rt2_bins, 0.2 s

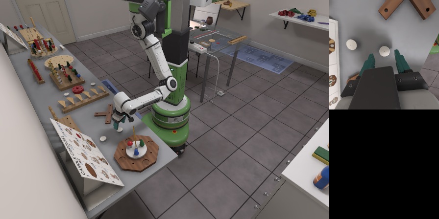R 671 49 828, 2 -26 -97, -100 -7 0, 58. Base. Camera 1267 751 1718, -64 -39 -66, -53 85 1

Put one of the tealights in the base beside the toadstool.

0 128 128 125 128 128 128 97 128 128 128
